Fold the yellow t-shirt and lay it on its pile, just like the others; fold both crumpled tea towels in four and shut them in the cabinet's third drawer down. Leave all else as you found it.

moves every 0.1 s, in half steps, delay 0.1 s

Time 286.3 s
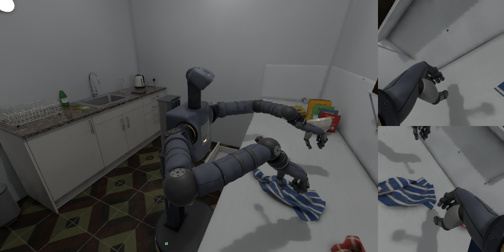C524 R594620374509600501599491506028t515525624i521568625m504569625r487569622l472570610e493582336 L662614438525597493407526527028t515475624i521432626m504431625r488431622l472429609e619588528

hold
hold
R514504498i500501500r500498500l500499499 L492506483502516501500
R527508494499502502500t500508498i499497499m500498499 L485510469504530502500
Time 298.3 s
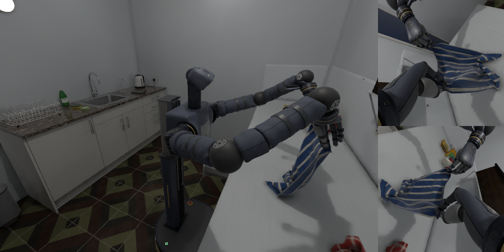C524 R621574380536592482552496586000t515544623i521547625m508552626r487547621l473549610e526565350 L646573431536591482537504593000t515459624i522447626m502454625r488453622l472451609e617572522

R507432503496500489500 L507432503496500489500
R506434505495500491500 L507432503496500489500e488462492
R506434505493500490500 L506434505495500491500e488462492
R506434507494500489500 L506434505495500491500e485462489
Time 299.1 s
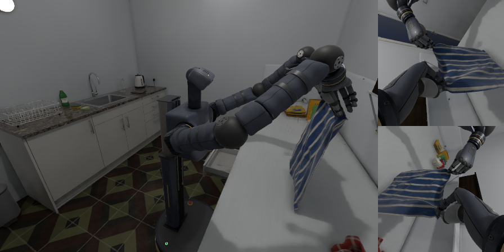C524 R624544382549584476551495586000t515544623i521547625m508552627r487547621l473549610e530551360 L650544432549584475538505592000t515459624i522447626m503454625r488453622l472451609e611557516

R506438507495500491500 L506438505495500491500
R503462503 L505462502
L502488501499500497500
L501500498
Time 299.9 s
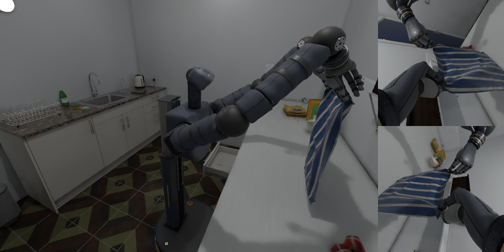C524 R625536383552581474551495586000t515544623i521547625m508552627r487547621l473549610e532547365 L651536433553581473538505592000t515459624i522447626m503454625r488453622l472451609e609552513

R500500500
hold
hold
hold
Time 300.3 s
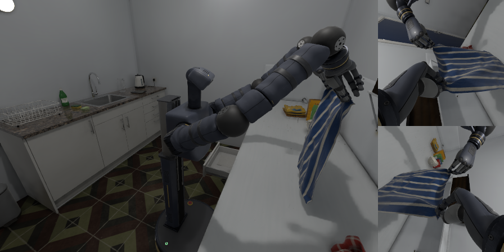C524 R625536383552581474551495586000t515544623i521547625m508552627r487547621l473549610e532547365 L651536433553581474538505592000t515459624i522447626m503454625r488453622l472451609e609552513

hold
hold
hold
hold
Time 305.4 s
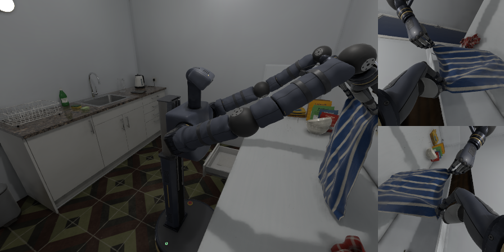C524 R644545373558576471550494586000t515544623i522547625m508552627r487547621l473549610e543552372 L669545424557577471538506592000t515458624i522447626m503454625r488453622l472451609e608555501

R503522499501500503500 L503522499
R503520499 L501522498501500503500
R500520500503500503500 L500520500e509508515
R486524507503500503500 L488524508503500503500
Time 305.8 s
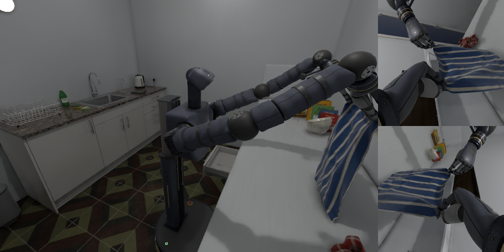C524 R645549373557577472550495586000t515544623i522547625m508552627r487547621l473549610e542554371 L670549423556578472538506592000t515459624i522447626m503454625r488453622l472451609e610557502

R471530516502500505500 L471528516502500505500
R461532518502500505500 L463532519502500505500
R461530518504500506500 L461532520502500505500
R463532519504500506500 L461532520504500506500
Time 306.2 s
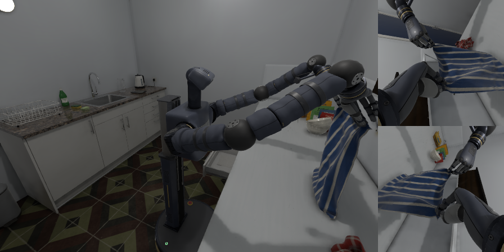C524 R637556377553580473551495586000t515544623i522547625m508552627r487547621l473549610e536558360 L663556427554580473538505592000t515459624i522447626m503454625r488453622l472451609e614564514

R463534519504500506500 L463532519504500506500
R463532519504500506500e467512470 L464532517504502506500
R463532519504500506500e470512473 L464532517501502507500
R463532519e474512475 L463532519501500507500
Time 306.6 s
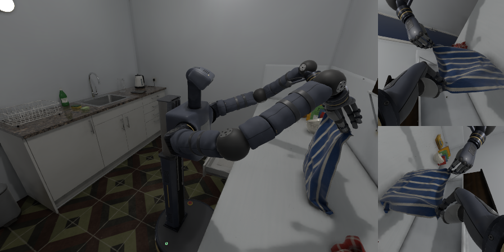C524 R629564381550583475551495586000t515544623i522547625m508552627r487547621l473549610e529562354 L655563431550583475538505592000t515459624i522447626m503454625r488453622l472451609e616569522

R463532519502498505500e473514477 L464532521504500506500
R463532519504500506500e474512480 L465532519504500506500
R464532517504500506500e478514481 L464532517504500506500
R464532517504500506500e477512483 L464532517504500506500
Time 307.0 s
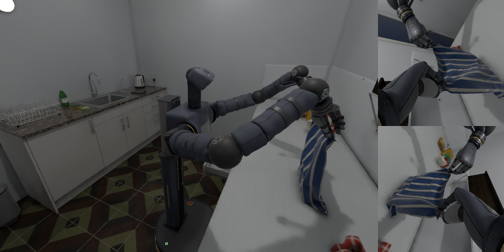C524 R622571385547585477551495586000t515544623i522547625m508552627r487547621l473549610e523565349 L647571435547585477538504593000t515458624i522447626m503454625r488453622l472451609e616573529

R463532519504500506500 L463532519502500505500
R463532519502500505500 L463532519502500505500
R463532519502500505500 L463532519502500505500
R463532519504500506500 L463532519504500506500e496510529
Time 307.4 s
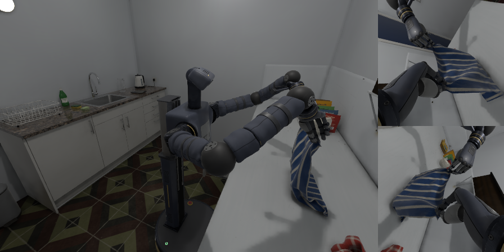C524 R613578389544587478552496586000t515544623i522547625m508552627r487547621l473549610e518568345 L639578439544587478537504593000t515458624i522447626m502454625r488453622l472451609e616578536

R464532517503498508500 L465532519503500508500e495512531
R464532517503498508500 L464532517503500508500e496510524
R465532519504500506500 L464532517
R465532519502500505500 L463532519502500505500
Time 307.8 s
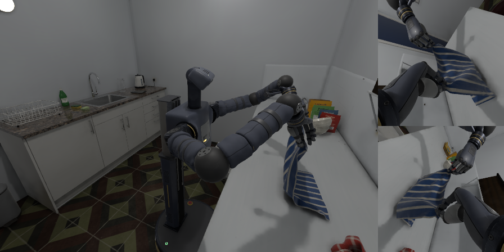C524 R606585393539590481551496586000t515544623i522547625m508552627r487547621l473549610e513570343 L631585443540590480537504593000t515458624i522447626m502454625r488453622l472451609e615580542

R463532519502500505500 L463532519504502506500
R464532517504500506500 L465532519504502506500
R464532517504500506500t506536479 L466532518504500506500
R463532519504500506500e477506492 L464534517504500506500
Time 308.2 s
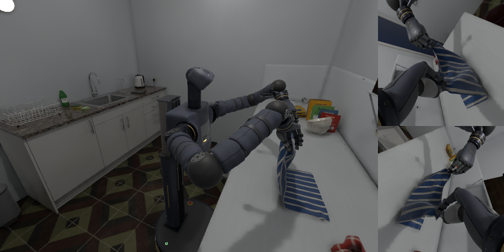C524 R598592396536592483551496586000t514544623i522547625m508552627r487547621l473549610e509573340 L623592447536592482537503593000t515458624i522447626m502454625r488453622l472451609e614583547

R463534519502500505500m497486492 L463532519502500505500
R463532519502500505500 L463532519502500505500
R463532519504500506500 L465532519503500508500
R466532518504500506500 L465532519504500506500
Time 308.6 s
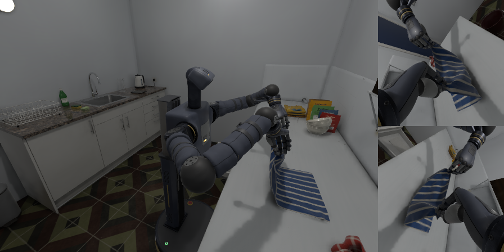C524 R589599401532593484552497586000t512545623i521546624m505552626r487547621l473549610e504575339 L615599451532593484537503593000t515458624i522447626m502454625r488453622l472451609e612586552

R466532518504500506500 L464532517502500505500
R463532519502500505500m501485492 L464534517502500505500
R466530518502500505500 L466530518504500506500
R478518510i497480489 L477518512
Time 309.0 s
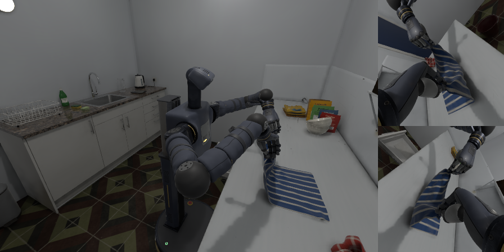C524 R582606405528595486552497585000t512551621i521545624m501551626r487547621l473549610e500578337 L607606455528595486537503593000t515458624i522447626m502454625r488453622l472451609e610589556

R492506503501500503500
hold
R503500499500500500500
Rt503490504i500506502m503500500r500504500l500502500 L500500500
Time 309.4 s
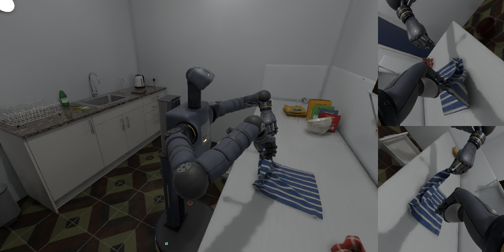C524 R581607405527595487552497585000t512552620i521545624m501550626r487547621l473549610e500578337 L606607455528595487537502593000t515458624i522447626m502454625r488453622l472451609e610589557

Rl500503500
hold
Rt505515494i499491496m501493496
Rt504515492
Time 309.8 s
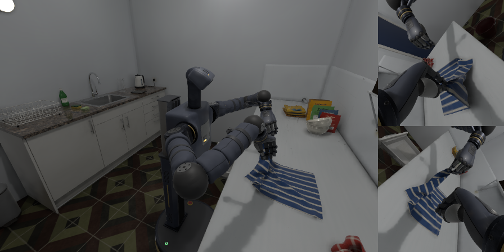C524 R581607405528595486552497585000t512549622i521548625m504552627r487551621l473552610e500578337 L606607455528595487537502593000t515458624i522447626m502454625r488453622l472451609e610589557

Rt503508496i500495498m500495497
Rt501500499i500500501m500497498
Rt500496501i500502501m500498499
Rt500492501i501504501m501499499
Rt500494501m501499500
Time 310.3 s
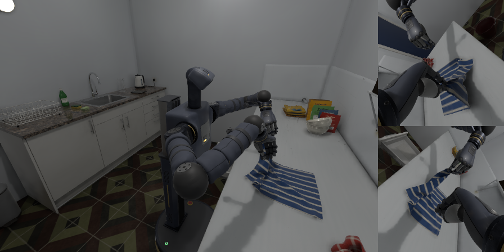C524 R581607405528595486552497585000t513549621i523548625m503552626r487551621l473552610e500578337 L606607455528595487537502593000t515458624i522447626m502454625r488453622l472451609e610589557

Ri501503501
Rt499497501m500499500
R498502504t499497501i502505502l500501500
R498516519503506503500t499491501i503509503m499505500r500504501l499505500
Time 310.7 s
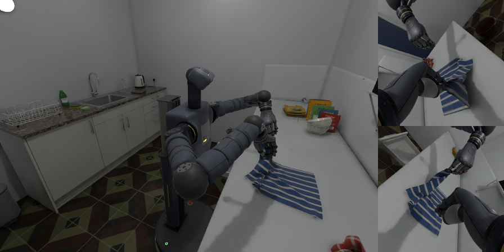C524 R581607405528595486552497585000t513548621i523547625m503551626r487551621l473552610e500578337 L606607455528595487537502593000t515458624i522447626m502454625r488453622l472451609e610589557

R498532534506510507500t498481502i503517504m499513501r500509500l499513500e518494504
R496540542507512508500t498475502i502521503m499515501r501513500l500516500
R498542543507514508500t500482501i500517501m501514500l501513500
R499544541507514508500i499512500r500510500l501508499
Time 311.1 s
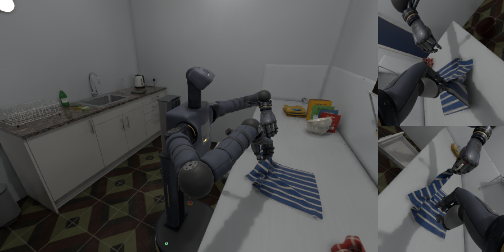C524 R580615413521597489560496580024t511526623i525564629m502566627r488563621l472568610e505578338 L606607455528595487537502593000t515458624i522447626m502454625r488453622l472451609e610589557

R501544538507512508500t502497501i499505498r500507500
R500544535507512508500i498505498m501501499
R502546534507514508500t502501501i498503497r500502500l500501500
R504548535506514507500i499502498
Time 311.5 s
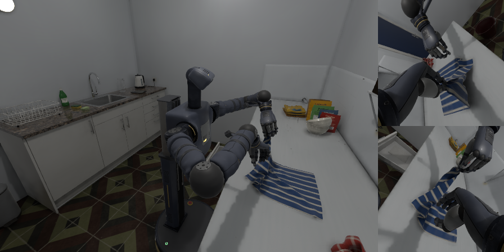C524 R580625421514599493567496574032t513523623i523570627m504569626r488570621l473572609e513580340 L606607455528595487537502593000t515458624i522447626m502454625r488453622l472451609e610589557

R505548533506512507500i499500499
R507548529508512506500e534518513
R507550527508514506500 Le498492505
R511552525507514508500t501501501i499499500
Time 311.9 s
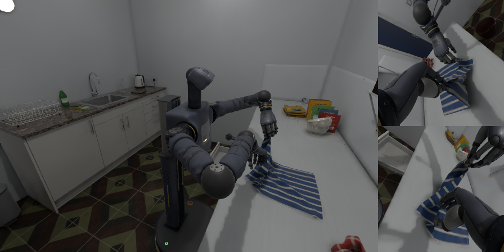C524 R581636428509600497575496566031t514524624i522570626m504570625r488570621l473572609e521584343 L606607455528595487537502593000t515458624i522447626m502454625r488453622l472451609e610588557

R512552523507512508500
R512552521507512508500
R514550517506512507500t501500500
R508532510503508503500
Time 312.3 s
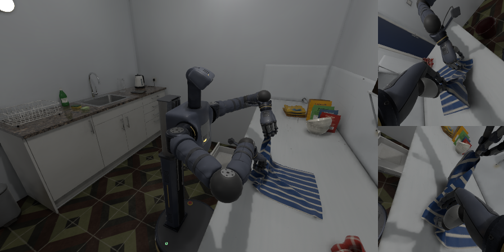C524 R584646432503600501580497560030t514525625i521569626m504570625r488570621l473572609e526590345 L606607455528595487537502593000t515458624i522447626m502454625r488453622l472451609e610588557

hold
hold
hold
hold
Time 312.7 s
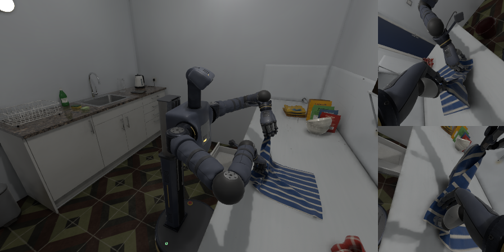C524 R584649433502600502581497558030t515524624i521569626m504570625r488570621l473572609e528593346 L606607455528595487537502593000t515458624i522447626m502454625r488453622l472451609e610588557

hold
R501498498
R501498498
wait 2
R500508500
R500516500
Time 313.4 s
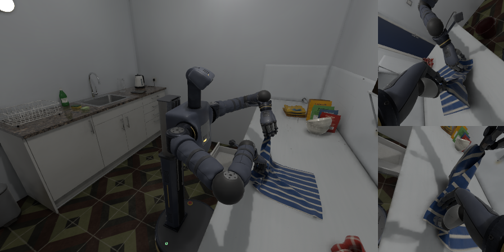C524 R585649433502600502581497558030t515524624i521569626m504570625r488570621l473572609e528593346 L606607455528595487537502593000t515458624i522447626m502454625r488453622l472451609e610588557

R500520500
R500518500
R500518500
R499518502
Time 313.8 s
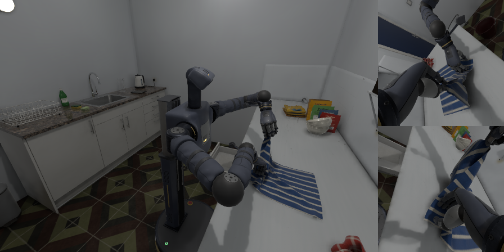C524 R585652433502600502581497558030t515524624i521569626m504570625r488570621l473572609e528595346 L606607455528595487537502593000t515458624i522447626m502454625r488453622l472451609e610588557

R499518502
R498516499
R498510499 Lm503510494
hold
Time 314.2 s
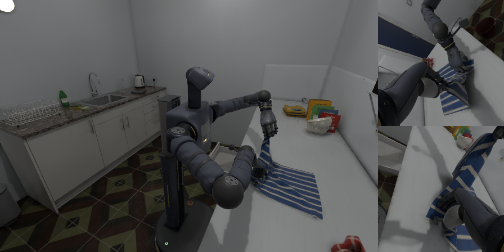C524 R585656433502600502581497558030t515525624i521569626m504570625r488570621l473572609e528598346 L606607455528595487537502593000t515458624i522447626m502454625r488453622l472451609e610588557

hold
hold
R502504501t500504501i500493500m500495500r500496500l500495500
Rt500504500
R502506501t500505500i500493499m500495500r500495500l500495500
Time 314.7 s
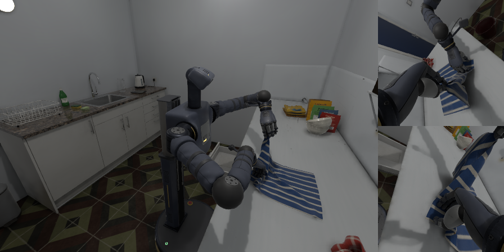C524 R585656433502600501581498558024t515526625i521564626m504566626r488567621l473568609e528598346 L606607455528595487537502593000t515458624i522447626m503454625r488453622l472451609e610588557

R504506500t500506500i500492500m500494500r500495500l500495500
R504506500i500494500m500495500l500495500
R504506502t500505500i500494500m500494500r500495500l500495500
Rt500506500i500492500m500494500r500495500l500495500
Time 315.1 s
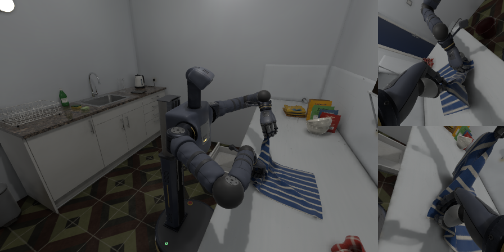C524 R585656434502600501581498558012t514531625i521557626m504560626r488562621l472563609e529598347 L606607455528595487537502593000t515458624i522447626m503454625r488453622l472451609e610588557

R504506502t501506500m500494500r500495500l500495500
Rt501506500i500493499m500494500r500495500l500495500
R504506502t501507499i500493498m500494499r500495500l500495500
Rt501507499m500494499r500495500l500495500
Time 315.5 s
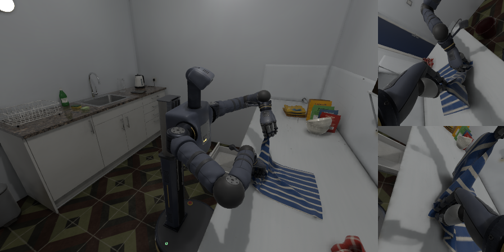C524 R586656434502600501581497558002t514535625i521552626m504553626r488557622l472557609e529598347 L606607455528595487537502593000t515458624i522447626m503454625r488453622l472451609e610588557

Rt501502500m500494500r500495500l500495500
Rt501508497i499495498m500499499r500493500l500494500
Rt502520493i498489495m501496497
Rt504530488i498484493m501493496
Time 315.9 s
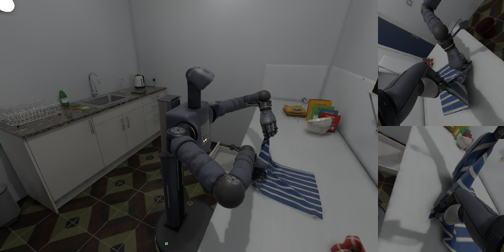C524 R586656434502600502581497558000t514537625i521550625m504550625r488549622l472550609e529598347 L606607455528595487537502593000t515458624i522447626m503454625r488453622l472451609e610588557

Rt504531486i498482492m501492496
hold
hold
hold
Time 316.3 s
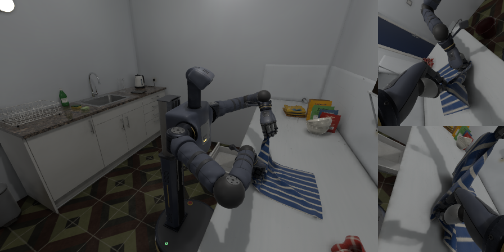C524 R586656434502600502581497558000t514539625i520549625m505550625r488547622l472549609e529598347 L606607455528595487537502593000t515458624i522447626m503454625r488453622l472451609e610588557

R497492492498498499500e494488495
R493478486497496497500e485476489
R492470483497494497500
R490468482497494497500
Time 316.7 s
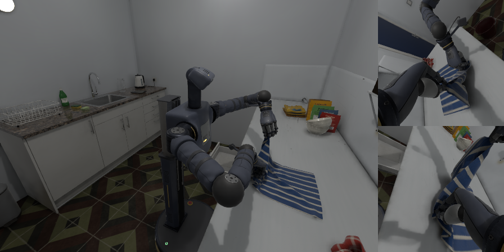C524 R585652432504600500580497560000t513540624i520545624m505551626r488547622l472549609e527594346 L606607455528595487537502593000t515458624i522447626m503454625r488453622l472451609e610588557

R490466484497494497500
R491466485496494498500
R493468486496494498500
R492468483497494497500
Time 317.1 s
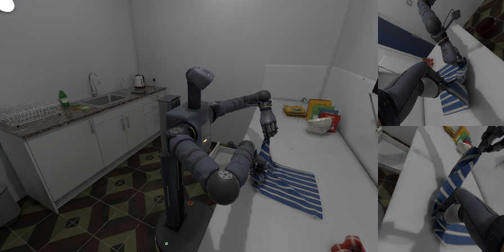C524 R583645428506600498577497564000t513540624i520545624m505551626r488547622l472549609e523589343 L606607455528595487537502593000t515458624i522447626m503454625r488453622l472451609e610588557

R492468483497494497500
R491470485
R495480491498498499500
hold
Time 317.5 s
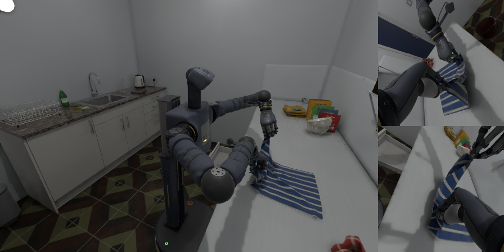C524 R582639425508600497575496566000t513540624i520545624m505551626r488547622l472549609e519586342 L606607455528595487537502593000t515458624i522447626m503454625r488453622l472451609e610588557

hold
hold
hold
hold
hold
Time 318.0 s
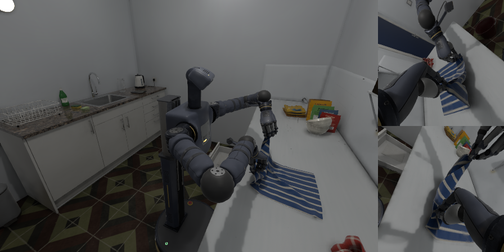C524 R582639425508600496575497566000t513540624i520545624m505551626r488547622l472549609e519586342 L606607455528595487537502593000t515458624i522447626m503454625r488453622l472451609e610588557

R498502499
hold
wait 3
R500496500
R496482494499496497500 L498496504
